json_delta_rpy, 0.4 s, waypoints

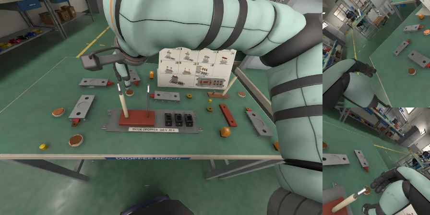R 514 -15 192, 5 4 -100, 97 23 6, 32, tips 13 17 104, 20 62 106, 6 62 105. L 466 373 323, 0 0 -100, -98 20 0, 81, tips 13 10 103, 18 -89 104, 3 -90 105. Base. Camera 236 -25 394, 60 -26 -76, -29 -95 9

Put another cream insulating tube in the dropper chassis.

{"right": {"position": {"x": 5.5, "y": -85.3, "z": 20.0}, "rotation": {"roll": -0.3, "pitch": 0.6, "yaw": -5.2}, "thumb": {"thumb_x": 0.2, "thumb_y": -0.5, "thumb_z": 0.0}, "index": {"index_x": 0.0, "index_y": 0.2, "index_z": -0.7}, "middle": {"middle_x": -0.1, "middle_y": -0.7, "middle_z": 0.0}}, "left": {"position": {"x": -0.6, "y": -1.9, "z": 0.0}, "rotation": {"roll": -0.1, "pitch": 0.0, "yaw": 0.4}}}
